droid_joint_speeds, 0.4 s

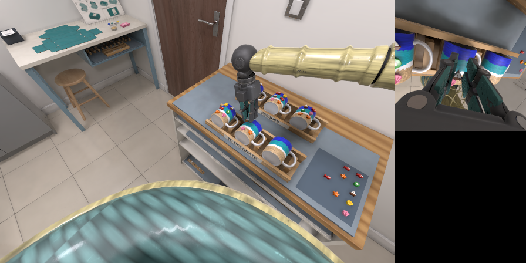R joints 105 11 75 100 106 97 -82, 626 91 941, -9 -36 -93, -21 -90 37, 19. Torso joints 600. Base. Camera 114 40 1440, 52 31 -80, 52 -86 0

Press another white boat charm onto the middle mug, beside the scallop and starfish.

[-0.03, -0.03, -0.03, 0.00, -0.02, -0.02, 0.03, 1.00, -0.001, 0.000, 0.000, 0.000]
